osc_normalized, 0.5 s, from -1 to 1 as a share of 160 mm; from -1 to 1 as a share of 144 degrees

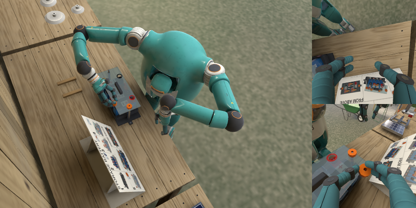R 358 -173 192, 6 79 -61, 97 10 22, 18, tips 0 -19 146, 12 10 143, -12 23 147. L 367 118 206, 2 0 -100, 72 70 1, 49, tips 0 34 145, 12 -33 146, -12 -32 146. Base. Camera 1033 285 1493, -51 -17 -84, -47 87 11

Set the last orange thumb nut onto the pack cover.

[0.000, 0.000, 0.000, 0.000, 0.000, 0.000, 0.96, 0.000, 0.000, 0.000, 0.000, 0.000, 0.000, 0.000, 0.000, 0.000, -0.005, -0.025, -0.003, 0.001, 0.003, 0.025, 0.22, 0.000, 0.000, 0.000, 0.000, 0.000, 0.000, 0.000, 0.000, 0.000, 0.000, 0.000, 0.000]
